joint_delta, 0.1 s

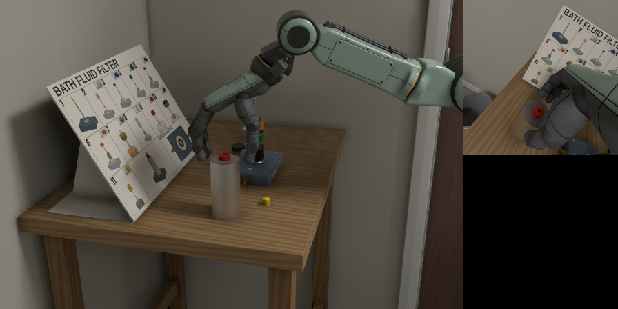R joints -1 17 97 -3 -76 18, 695 29 128, 4 14 -99, 97 -25 0, 72, tips 20 11 148, 27 102 150, 5 102 150, -16 102 145. Torso joints 770. Base. Camera 659 1023 522, 2 -93 -37, -100 -1 -2

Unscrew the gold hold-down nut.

R506516539504444492501t500500500i500501500m500501500r500500500 B500500500
